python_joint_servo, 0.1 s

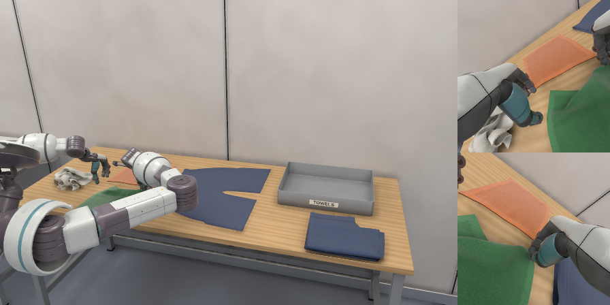R joints 128 41 -91 101 57 -71 65, 856 -107 828, -1 0 -100, 100 2 -1, 0, tips 23 53 152, 30 70 155, 6 63 153. L joints -45 135 84 106 60 -71 69, 832 130 873, 2 -1 -100, -100 -2 -2, 55, tips 21 -20 153, 30 -96 155, 6 -96 154. Torso joints 252. Base. Camera -722 -1092 1799, 87 29 -40, 31 -95 -2
right.servo_j([2.225, 0.710, -1.587, 1.761, 0.996, -1.246, 1.133])
right.gripper.move(0.000)
right.move_thumb(0.023, 0.053, 0.152)
right.move_index(0.030, 0.070, 0.155)
right.move_middle(0.006, 0.063, 0.153)
left.servo_j([-0.779, 2.364, 1.464, 1.857, 1.045, -1.242, 1.212])
left.gripper.move(0.055)
left.move_thumb(0.021, -0.020, 0.153)
left.move_index(0.030, -0.096, 0.155)
left.move_middle(0.006, -0.096, 0.154)
torso.move(0.252)
base.move(0.000, 0.000, 0.000)

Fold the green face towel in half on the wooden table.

right.servo_j([2.228, 0.710, -1.586, 1.762, 0.997, -1.248, 1.132])
right.move_thumb(0.023, 0.064, 0.148)
right.move_index(0.030, 0.056, 0.150)
right.move_middle(0.007, 0.062, 0.152)
left.servo_j([-0.787, 2.360, 1.476, 1.857, 1.049, -1.216, 1.172])
left.gripper.move(0.054)
left.move_thumb(0.021, -0.021, 0.154)
left.move_index(0.029, -0.096, 0.155)
left.move_middle(0.006, -0.096, 0.155)
torso.move(0.251)
